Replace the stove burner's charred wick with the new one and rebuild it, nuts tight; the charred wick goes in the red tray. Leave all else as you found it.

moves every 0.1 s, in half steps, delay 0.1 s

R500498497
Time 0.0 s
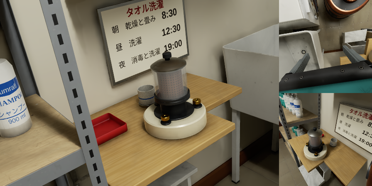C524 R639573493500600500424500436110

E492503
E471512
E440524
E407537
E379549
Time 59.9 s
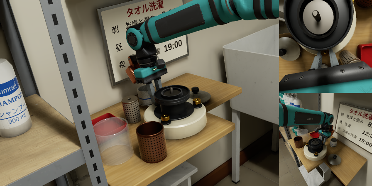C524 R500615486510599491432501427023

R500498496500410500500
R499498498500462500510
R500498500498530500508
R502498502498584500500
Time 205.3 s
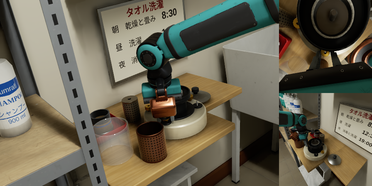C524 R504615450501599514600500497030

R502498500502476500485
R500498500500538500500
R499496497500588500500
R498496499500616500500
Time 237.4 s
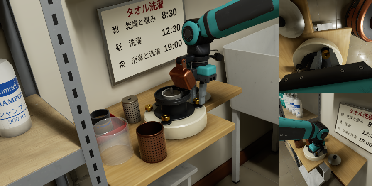C524 R533615471490599491567500426025

R504498493500632500500
R503498492500630500500
R501498492500628500500
R500498494500624500500
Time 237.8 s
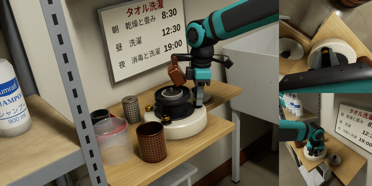C524 R533615471486599502487500401025

R501498494500610500500
R500496496500574500500
R502498496500524500510
R503498497500464500506
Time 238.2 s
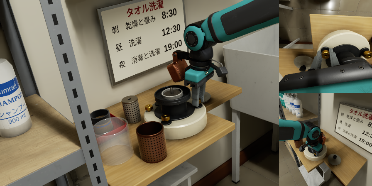C524 R533615470490599509435500424025

R504498499500418500500
R501496502500390500500
R502498504500378500500
R501498504500374500500
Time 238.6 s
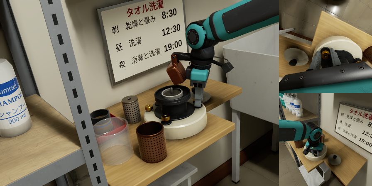C524 R534615470487599505467500405031

R500498502498370500500
R500496504498368500500
R497498503500366500500
R499500502499392502500
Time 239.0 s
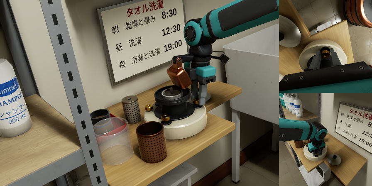C524 R533615471488599493551500414031

R500498500499436502485
R501498499500502500500
R502498496500566500500
R503498495500610500500
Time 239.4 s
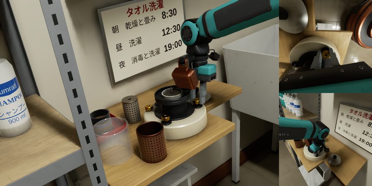C524 R533615471490599490574500433025

R503498494500628500500
R503498492500632500500
R503498493500630500500
R502498492500628500500
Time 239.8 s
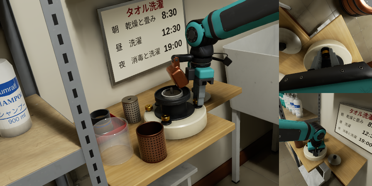C524 R533615471486599499510500401025

R500498494500626500500
R501498494500618500500
R500498494500584500500
R500498496500538500510
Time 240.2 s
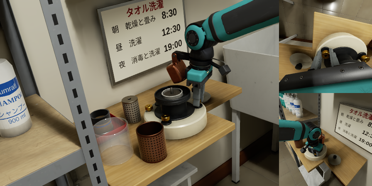C524 R533615470489599508442500418025

R502498499500476500506
R503498500500426500500
R504498502500394500500
R504498502500380500500
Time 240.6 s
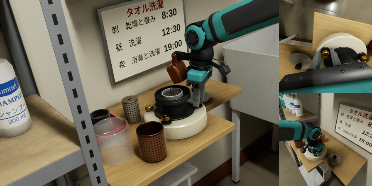C524 R533615470488599506456500410031

R501498504500374500500
R498498502498370500500
R500498504500368500500
R500496502500366500500
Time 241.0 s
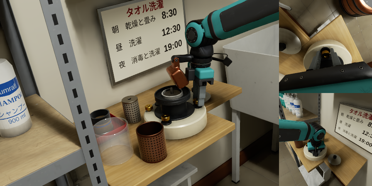C524 R533615471487599496529500404031

R499498502500384500500
R500496500499426502500
R500498500499486501485
R503498497500554500500
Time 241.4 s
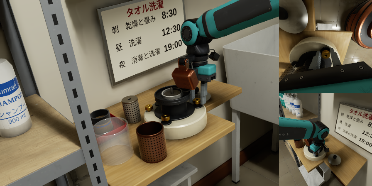C524 R533615471491599489578500438031

R503498495499602498500
R503498494500628500500
R503498492500632500500
R502498492500632500500
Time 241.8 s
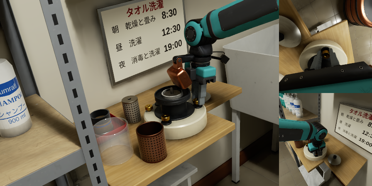C524 R533615471487599496533500406025

R502498492500628500500
R500498494500626500500
R499498494500620500500
R500498494500590500500
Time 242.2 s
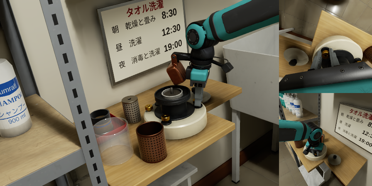C524 R533615470487599506459500409025

R500498496500548500510
R500498497500488500506
R502498499500434500500
R503498503500398500500
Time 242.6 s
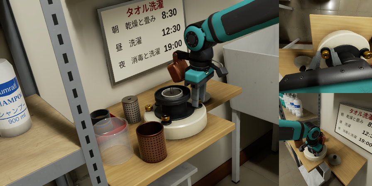C524 R533615470489599508441500419031

R502498503500382500500
R502498504498376501500
R500498502498372500500
R500498504500368500500
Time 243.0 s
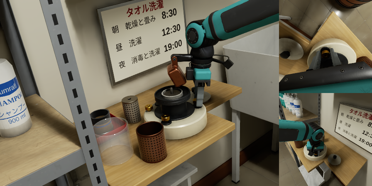C524 R533615470486599501497500400031

R500496502500366500500
R499498502500376500500
R500498500499418502500
R500498500499460501500
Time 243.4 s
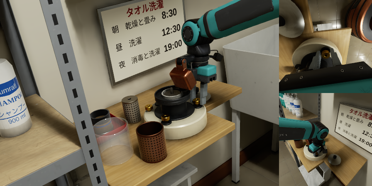C524 R533615471490599491568500427031

R502498499500488500500
hold
hold
R500498497500546500485
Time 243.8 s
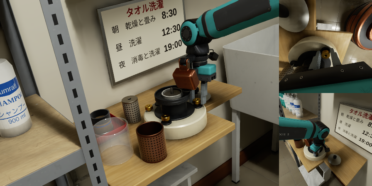C524 R533615471491599489580500440031

R502498496500592500500
R503498495500624500500
R504496495500632500500
R504496493500632500500
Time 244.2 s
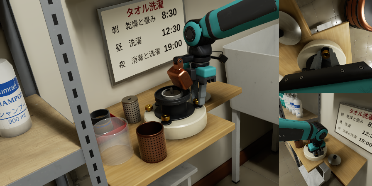C524 R533616471487599494540500408025

R502496492500630500500
R501496494500626500500
R502496494500624500500
R500496494500604500500
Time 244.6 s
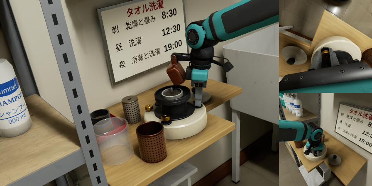C524 R533616470487599505465500406025

R500496496500566500500
R502496496500510500510
R503496497500452500506
R504496499500410500500
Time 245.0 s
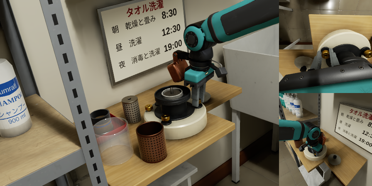C524 R533616470489599509437500422025

R503496500500386500500
R503496501500376500500
R501498502500370500500
R500500504500370500500
